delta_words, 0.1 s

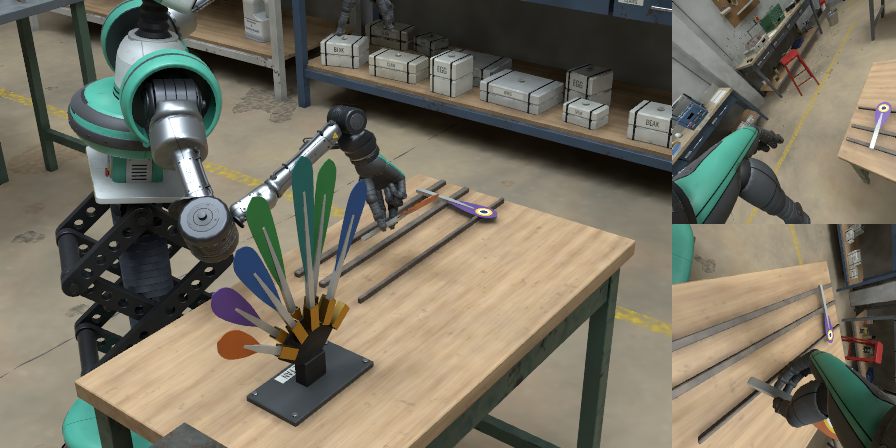R 57 912 1675, 19 81 -55, 41 45 79, 7, tips 15 36 124, 24 58 125, 6 58 125, -9 40 60, -20 38 54. L 37 664 2137, 0 100 0, -96 0 -29, 96, tips 15 12 123, 21 -106 124, 4 -106 125, -13 -107 122, -28 -104 102. Base. Camera 1015, -2 48 88, 100 4 0

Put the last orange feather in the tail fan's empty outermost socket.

R left 9 up 10 near 39 tipnear 8 ccw 4 tipright 3 close 7t501513496i499494498m499494498r500500500l500500500 L right 0 B500500500
